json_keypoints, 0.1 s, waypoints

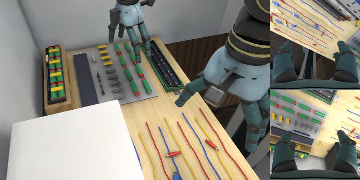R 343 -410 200, 0 1 -100, 14 99 1, 112, tips 19 -66 131, 19 66 131, -19 66 131, -19 -66 131. L 457 -84 268, 0 0 -100, 0 -100 0, 112, tips 19 66 131, 19 -66 131, -19 -66 131, -19 66 131. Base. Camera 716 -43 561, -51 -46 -73, -68 73 0
{"right": {"points": [342.9, -410.7, 320.5, 334.3, -475.1, 200.0, 352.4, -344.6, 201.0], "thumb": [18.6, -65.9, 131.1], "index": [18.6, 65.7, 131.2], "middle": [-18.6, 65.7, 131.2], "ring": [-18.6, -65.7, 131.2]}, "left": {"points": [456.9, -84.4, 388.1, 456.8, -150.0, 267.9, 456.8, -18.3, 268.2], "thumb": [18.6, 66.1, 131.0], "index": [18.6, -66.1, 131.0], "middle": [-18.6, -66.1, 131.0], "ring": [-18.6, 66.2, 131.0]}, "base": [0.0, 0.0, 0.000]}

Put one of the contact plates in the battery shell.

{"right": {"points": [362.1, -394.3, 263.5, 332.3, -452.0, 143.0, 392.9, -335.0, 144.1]}, "left": {"points": [457.2, -84.1, 387.8, 457.1, -149.9, 267.8, 457.1, -18.2, 267.9]}, "base": [0.7, 0.1, 0.001]}
